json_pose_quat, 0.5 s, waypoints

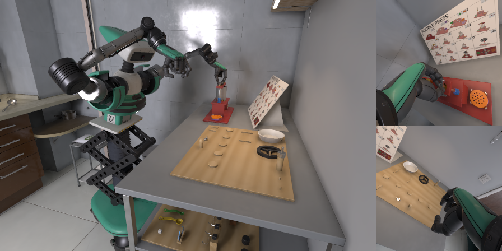R 471 -235 328, 6 0 -100, 100 1 6, 17, tips 17 24 106, 17 70 108, 6 43 74, -10 40 66, -21 39 59. L 546 323 238, 0 0 -100, -77 -64 0, 8, tips 15 -36 124, 24 -60 125, 7 -58 125, -10 -40 61, -21 -40 56. Base. Camera 781 -1035 447, -29 89 -35, 95 31 0
{"right": {"position": [0.471, -0.235, 0.328], "rotation": [0.020, 0.703, 0.711, 0.020], "gripper": 0.017, "thumb": [0.017, 0.024, 0.106], "index": [0.017, 0.070, 0.108], "middle": [0.006, 0.043, 0.074], "ring": [-0.010, 0.040, 0.066], "little": [-0.021, 0.039, 0.059]}, "left": {"position": [0.546, 0.323, 0.238], "rotation": [0.000, 0.905, -0.426, 0.001], "gripper": 0.008, "thumb": [0.015, -0.036, 0.124], "index": [0.024, -0.060, 0.125], "middle": [0.007, -0.058, 0.125], "ring": [-0.010, -0.040, 0.061], "little": [-0.021, -0.040, 0.056]}, "base": [0.000, 0.000, 0.000]}

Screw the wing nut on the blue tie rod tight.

{"right": {"position": [0.471, -0.235, 0.327], "thumb": [0.016, 0.024, 0.107], "index": [0.017, 0.069, 0.108]}, "left": {"position": [0.544, 0.324, 0.237], "rotation": [0.000, 0.530, -0.848, -0.002], "gripper": 0.000, "thumb": [0.016, -0.050, 0.118], "index": [0.023, -0.052, 0.122], "middle": [0.006, -0.052, 0.123], "ring": [-0.010, -0.041, 0.057], "little": [-0.021, -0.041, 0.052]}, "base": [0.000, 0.000, -0.001]}
